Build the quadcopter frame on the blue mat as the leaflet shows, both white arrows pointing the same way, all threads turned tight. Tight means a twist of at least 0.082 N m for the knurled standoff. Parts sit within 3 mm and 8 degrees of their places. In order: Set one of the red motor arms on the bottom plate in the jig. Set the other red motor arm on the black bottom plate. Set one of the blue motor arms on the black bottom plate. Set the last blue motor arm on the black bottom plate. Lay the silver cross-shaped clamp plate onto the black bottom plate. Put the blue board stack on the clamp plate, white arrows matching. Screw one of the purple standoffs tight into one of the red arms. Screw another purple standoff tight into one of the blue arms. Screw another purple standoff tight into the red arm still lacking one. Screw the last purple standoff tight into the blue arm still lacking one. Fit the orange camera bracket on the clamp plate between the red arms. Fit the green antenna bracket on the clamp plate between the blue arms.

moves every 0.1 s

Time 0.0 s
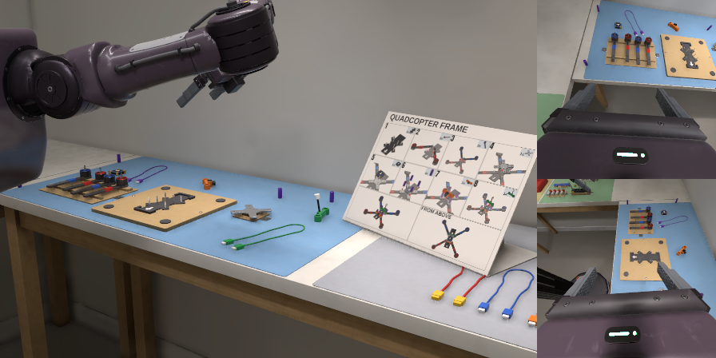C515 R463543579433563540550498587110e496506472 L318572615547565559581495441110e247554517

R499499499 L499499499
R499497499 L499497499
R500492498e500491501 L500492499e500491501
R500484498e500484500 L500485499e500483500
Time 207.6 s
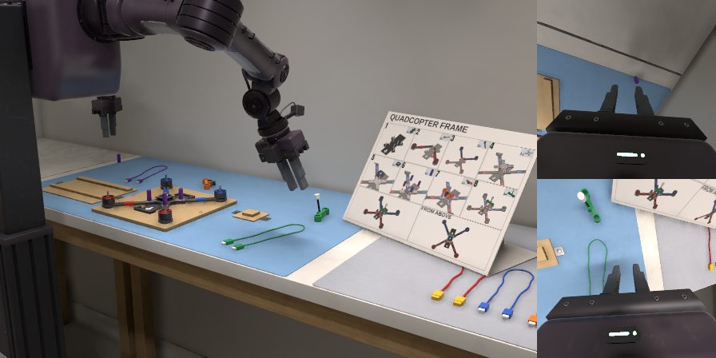C515 R520592567538592506571475434023e482499493 L363598753501600499537500593031e324497694

B506525470
B503511486
hold
hold
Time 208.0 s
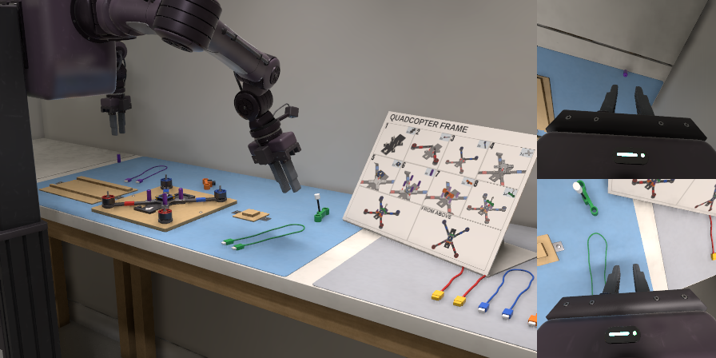C515 R517592564538592505568475431023e472499493 L368597756500600500540500591031e326497702

hold
hold
hold
hold
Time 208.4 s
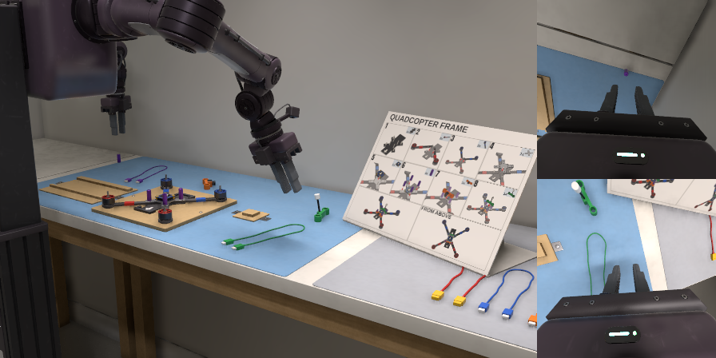C515 R517592564538592505568475431023e473499493 L368597756501600500540500591031e326497702

hold
hold
hold
L499505499500498500500
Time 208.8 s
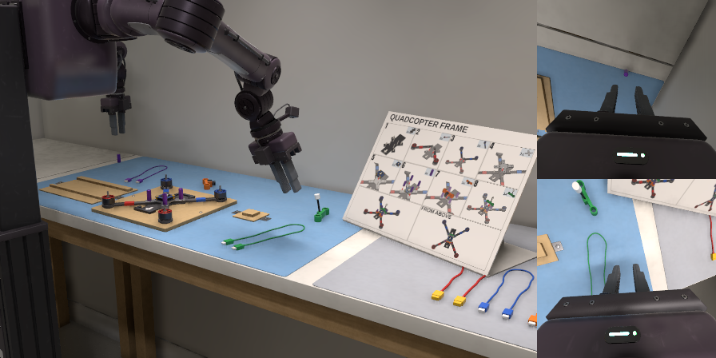C515 R517592564538592505568475431023e473499493 L368597756501600500540500592031e326497702

L498513500500496500500
L498521501500495500500
L497523501500494500500
L497520500501495500500
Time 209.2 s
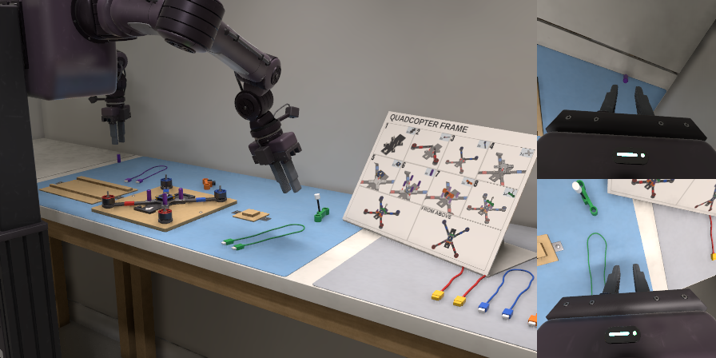C515 R517592564538592504568475431023e473499493 L367607757500600500532500595031e329501703

L498513500501496500500
L499506499
L500501499500499500500
hold
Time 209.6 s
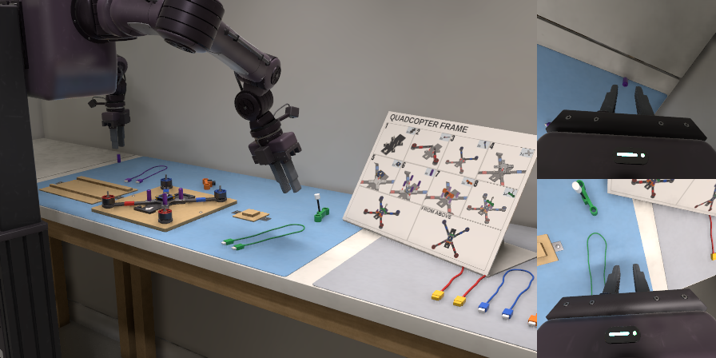C515 R517592564538592505568475431023e473499493 L367609757500600500530500596031e330503703

hold
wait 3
L500499500
hold
hold
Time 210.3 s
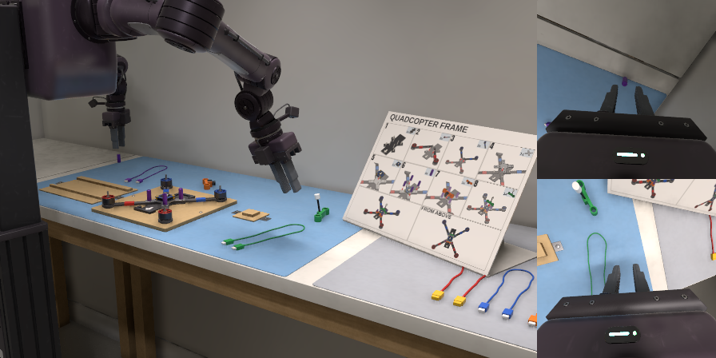C515 R517592564538592505568475431023e473499493 L367609757500600500530500595031e330503703

hold
L498505498
L497511497
L497513497
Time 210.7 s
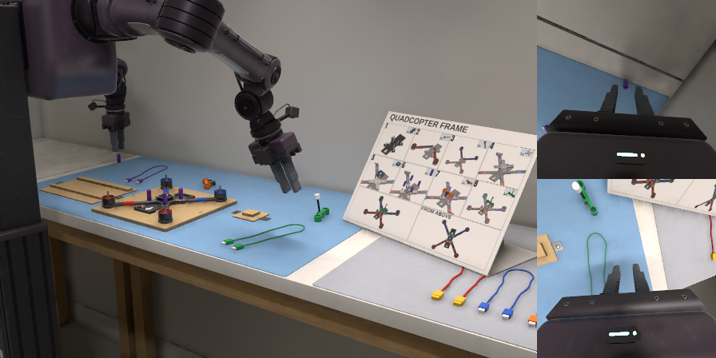C515 R517592564538592505568475431023e473499493 L367613756500600500530500595031e331504703

L498513498
L499512499
L499509498
L499504499
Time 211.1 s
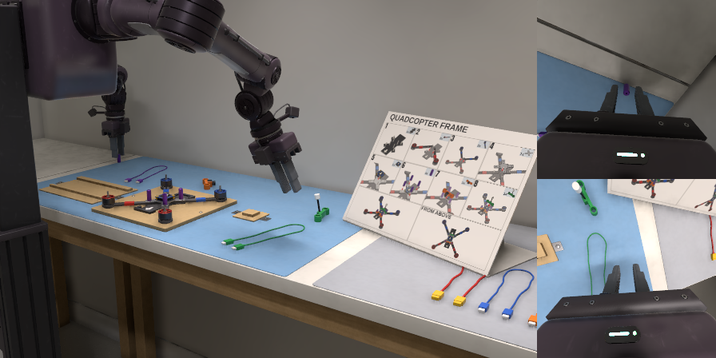C515 R517592564538592504568475431023e473499493 L366618756500600500530500595031e332506703

hold
hold
L500499499500500500470
hold
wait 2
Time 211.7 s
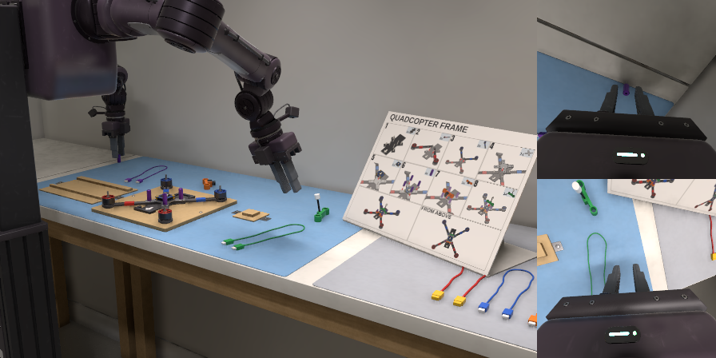C515 R517592564538592505568475431023e473499493 L367618756500600500530500596031e333507703

hold
hold
hold
hold
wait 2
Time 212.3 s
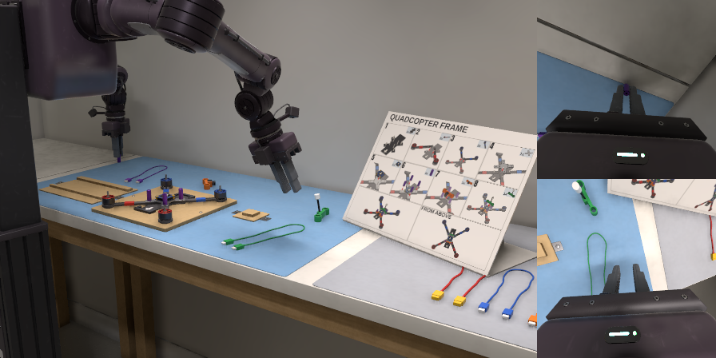C515 R517592564538592505568475431023e473499493 L367618756500600500530500596011e333507703

L499490499
L499479498
L500468496
L502463492
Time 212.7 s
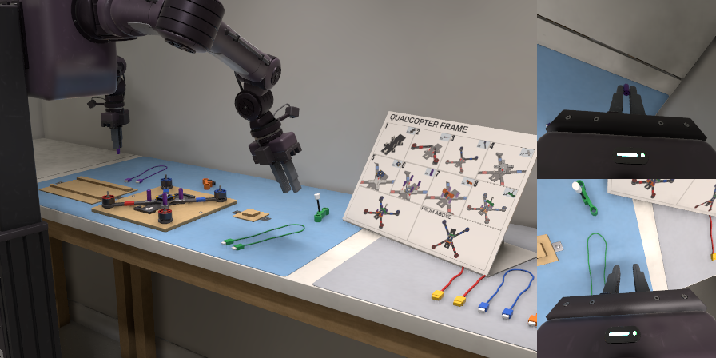C515 R517592564538592504568475431023e473499493 L367608755500600500530500596011e328503703

L507469484500498500500
L512479474500495500500e489489499
L518489461500493501500
L524496451500492501500
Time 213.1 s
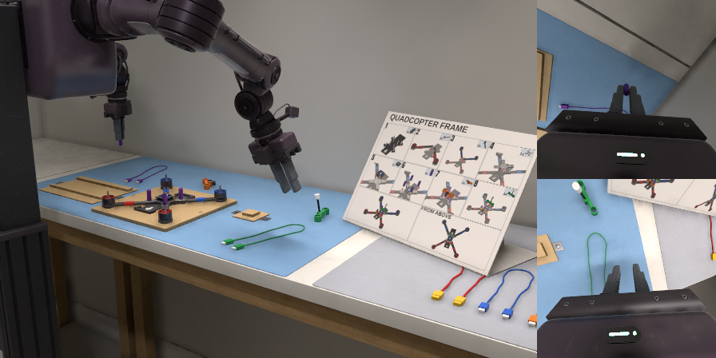C515 R517592564538592504568475431023e473499493 L374600742500600501522499598011e321498701

L528500443499491500500
L529500440499490499500
L530500439500490500500e509502503
L530500439500490500500e516502505
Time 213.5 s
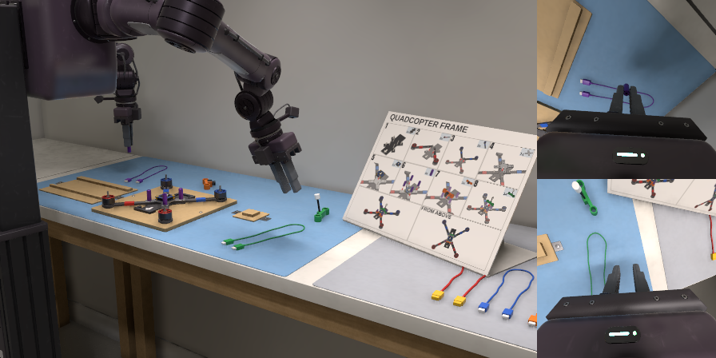C515 R517592564538592504568475431023e473499493 L386600719500600501509499600011e322499701

L530500440500490500500e523505506
L530500439499490500500e528505507
L530500439499489500500
L529500440500489500500
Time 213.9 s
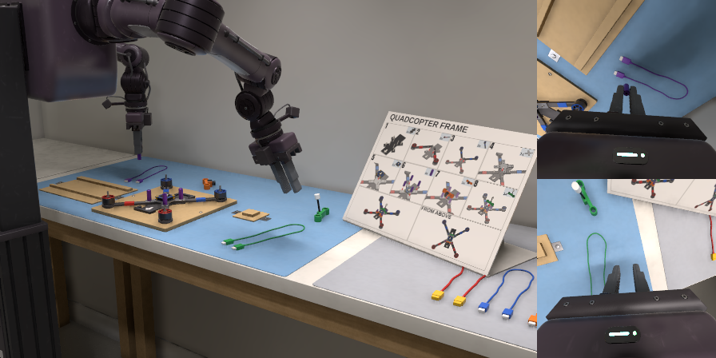C515 R517592564538592505568475431023e473500493 L402600690500600500491500600011e333501704

L529500440500490500500
L530500439500490499500e554504499
L530500439500489500500e562501494
L530499441500489500500e566495488
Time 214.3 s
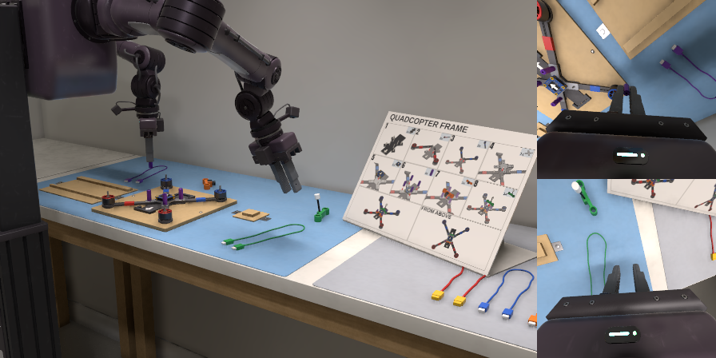C515 R517593564538592504568475431023e473499493 L416600663499600501476499597011e357504704

L528500441499490500500e563501481
L527500444500491499500e556506477
L521503453500492499500
L516506465500493499500
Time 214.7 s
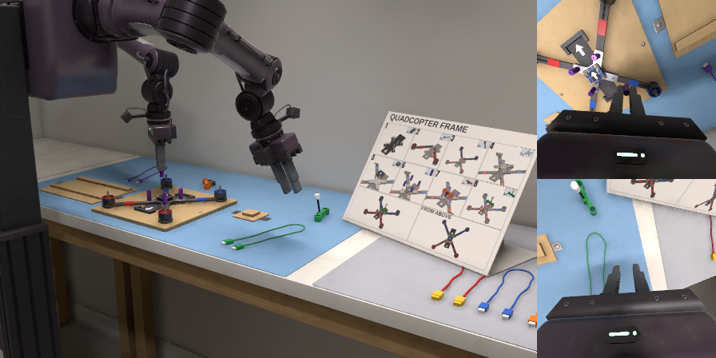C515 R518593564538592505568475431023e473499493 L428601641500600501464499593011e382506695

L509513478499496500500
L504517489499498500500
L501514497
L499507499
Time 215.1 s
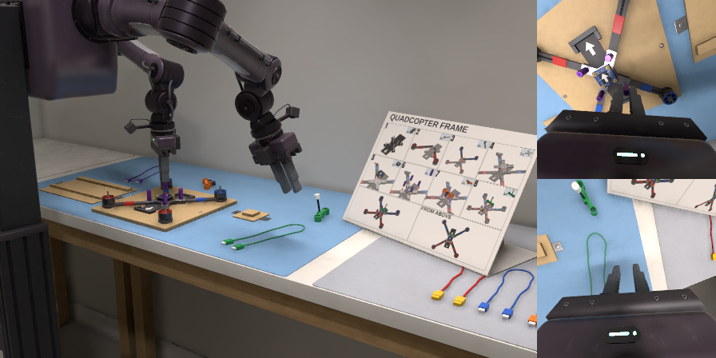C515 R517592564538592505568475431023e473499493 L430607637500600500461500592011e388511691

L499503500
L499503500
hold
hold
hold
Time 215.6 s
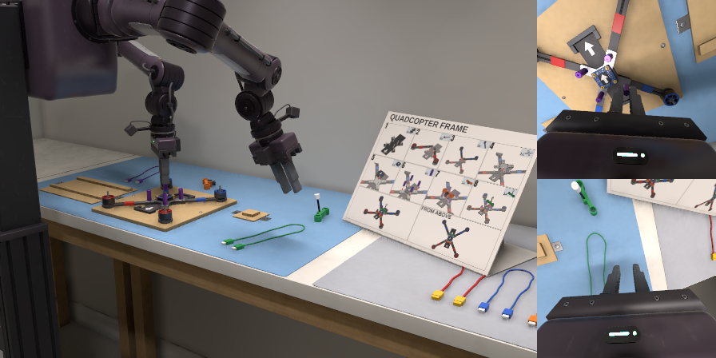C515 R518593564538592505568475431023e473499493 L431608637500600500461500592011e388512690

hold
hold
L498499501
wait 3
L499502498
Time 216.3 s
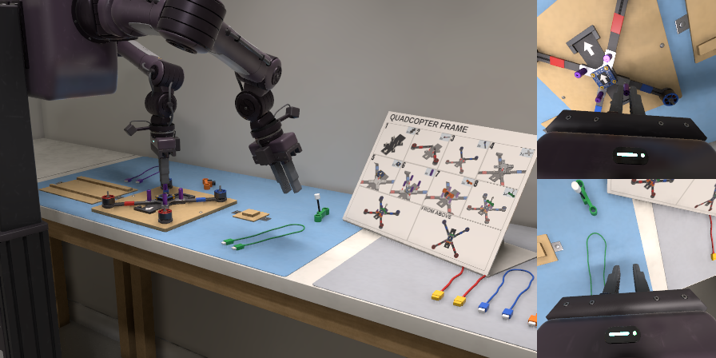C515 R517593564538592505568475431023e473499493 L430608637500600500461500592011e387512691

L500505496
L499505497501500500500
L499505499
L499505500
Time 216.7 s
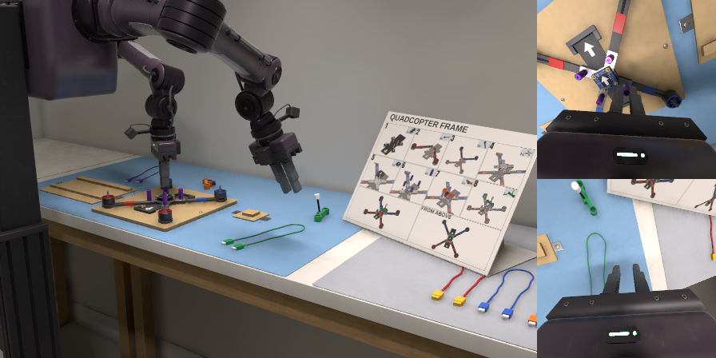C515 R518592564538592505568475431023e473499493 L431610636499600501461499592011e389513689

L498507500
hold
hold
L500503501500523500500e505492499
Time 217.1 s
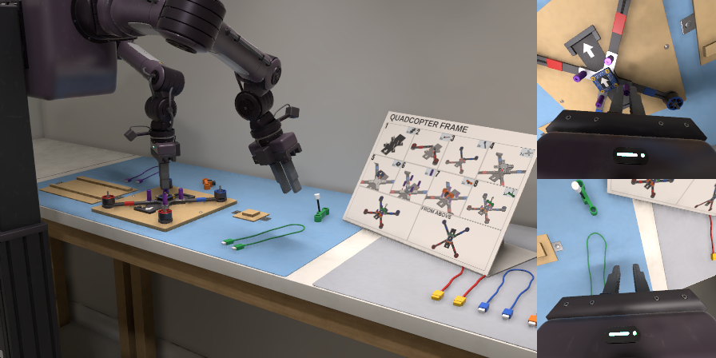C515 R517592564538592505568475431023e473499493 L430611636500600501461499592011e389514689

L500503501500547500500
L500503501500556500500
L500503500500557500500e510483496
L500503500500557500500
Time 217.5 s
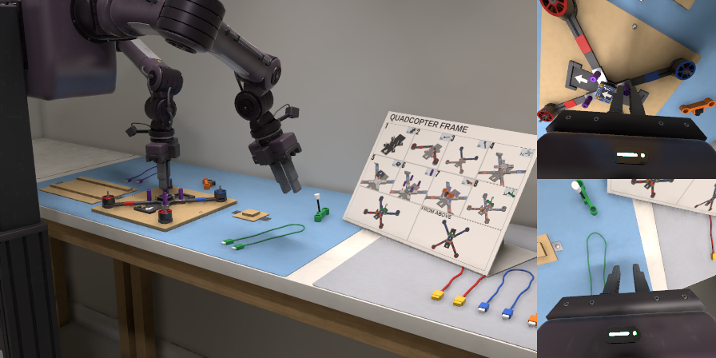C515 R517592564538592505568475431023e474499493 L430611636500600500536500593011e392507689

L500502500500557500500
L501502500500557500500e513483490
L501502499500557500500
L501502499500557500500
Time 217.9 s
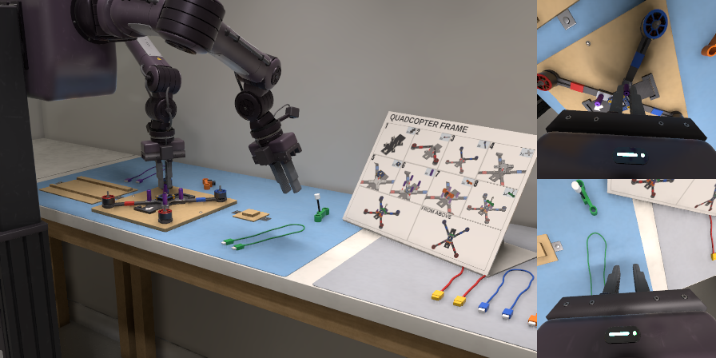C515 R517593564538592505568475431023e473499493 L430612636500600500594500534011e396499686

L500502499500557500500e513482488
L500502499500557500500e510487490
L500502499500557500500e505494495
L500502499500557500500e502500498
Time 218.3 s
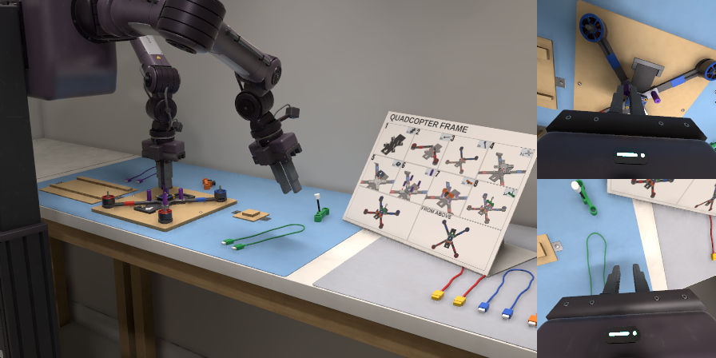C515 R517593564538592505568475431023e473499493 L431612636500600501587500451011e400493683

L500502499500557500500e502503498
L500502499499557500500e501501499
L499502499499557500500e501502499
L499501499500557500500e502501498
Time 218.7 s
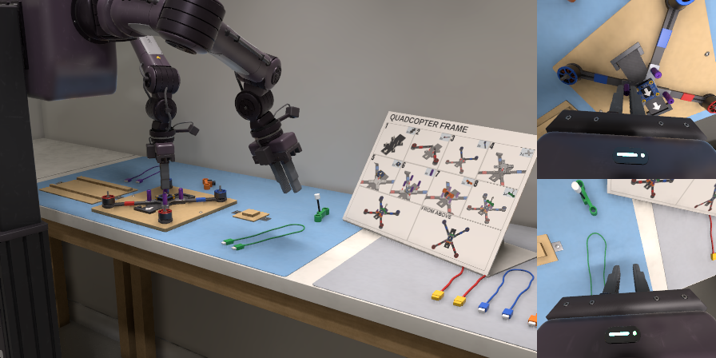C515 R517592564538592505568475431023e473499493 L431612636500600500520500402011e400493683

L499501499500557500500e502500498
L499501499500558501500e502502498
L499501499500558501500e501504499
L499501500500557500500e501499499
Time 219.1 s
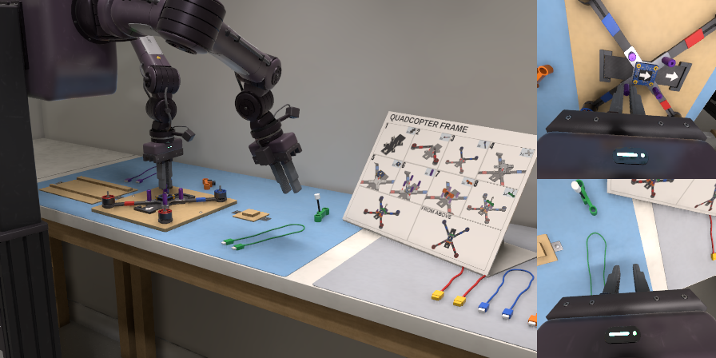C515 R517593564538592505568475431023e473499493 L431612636500600500439500421011e400493683

L499500500500557500500e501499499
L499500500500557500500e501501499
L499500500500557501500e502499498
L499500500500557501500
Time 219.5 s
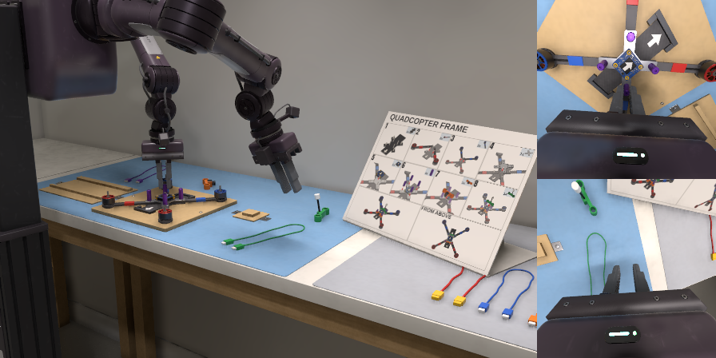C515 R517592564538592505568475431023e473499493 L430612636500600501400500495011e400492682

L500500501500556500500
L500500501500556500500
L500500501500553500510
L500500500500533500509
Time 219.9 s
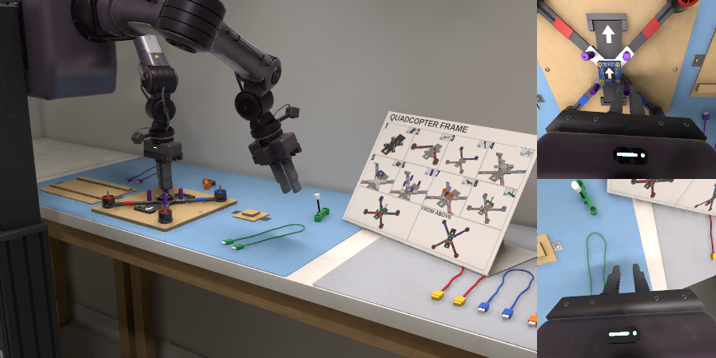C515 R517592564538592505568475431023e473499493 L430612636500600500429500571011e404484677

L500500500500511500500
hold
hold
L499499500
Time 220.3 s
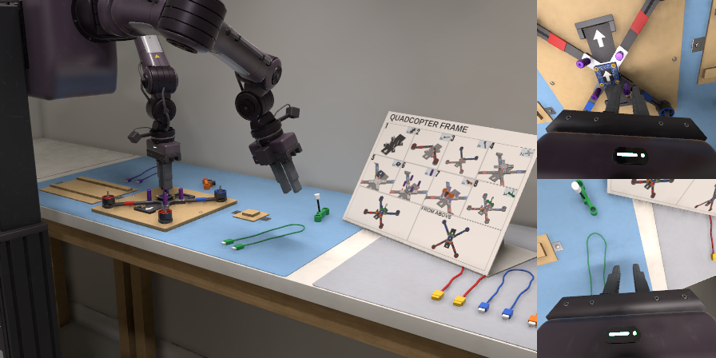C515 R518593564538592505568475431023e473499493 L431612636500600500437500578020e405484676

L498499500500496500500
L498499500500475500500
L498500500500453500500
L498500500500444499500
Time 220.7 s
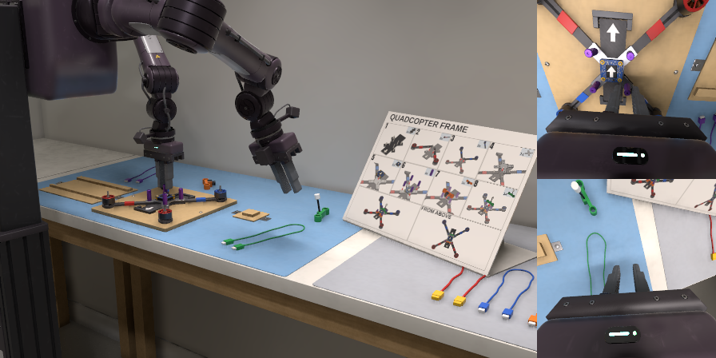C515 R517592564538592505568475431023e473499493 L431612636500600500413500550020e403487679

L498500500500442499500
L499500500500442500500
L499500499500442500500
L499499499500442499500
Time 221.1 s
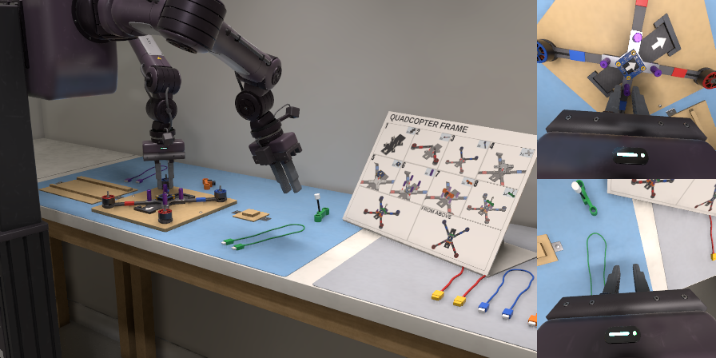C515 R518592564538592505568475431023e473499493 L431612636500600500403500475020e398496685

L499499500500442499500
L498500500500442500500
L498500500501443500500
L499500500501442499500
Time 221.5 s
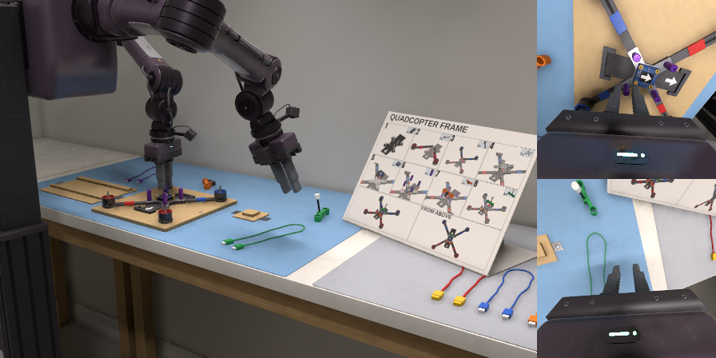C515 R517592564538592505568475431023e473499493 L431612636500600500468500405020e393505688

L499500500500442499500e492517503
L499500500500442499500
L499500500500442499500
L498500500500442500500
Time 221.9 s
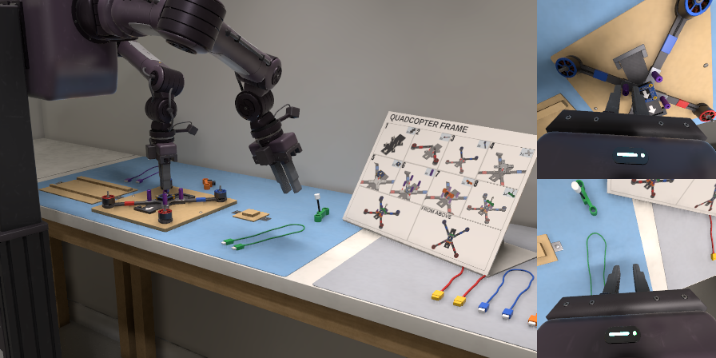C515 R518593564538592505568475431023e473499493 L431612636501600500553500415020e389513689

L498499500500442500500e498507499
L499499500501442499500e501501499
L499499500501442499500e503497499
L498500500500442500500e501501499
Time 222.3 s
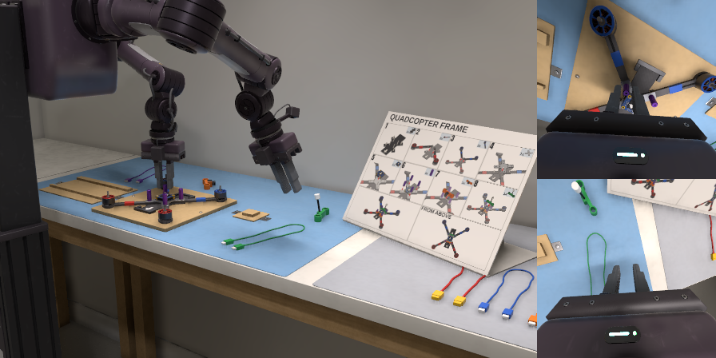C515 R518593564538592505568475431023e473499493 L431612636500600501599500487020e388515689

L499500500500442499500e501499500
L498500500500442499500e500500500
L498499500500446499481e502497499
L498499500500466500500
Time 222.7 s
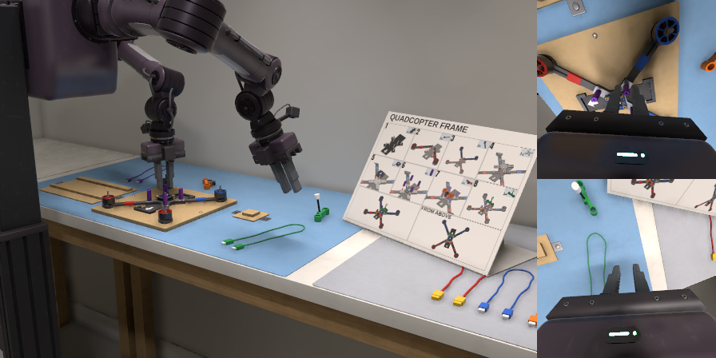C515 R517592564538592505568475431023e473499493 L431612636500600501575499566020e388514689

L499499500500488500500
L499500500500498500500
hold
hold
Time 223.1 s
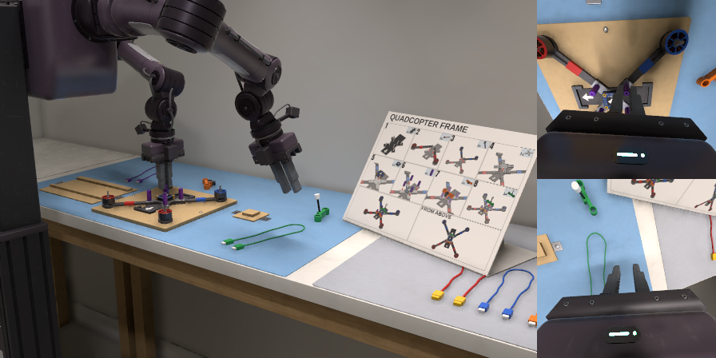C515 R517592564538592505568475431023e473499493 L431612636500600501567500574011e388515689

L499500500500504500500
L499500500500525500500e506490499
L499500500500547500500
L500500500500556500500
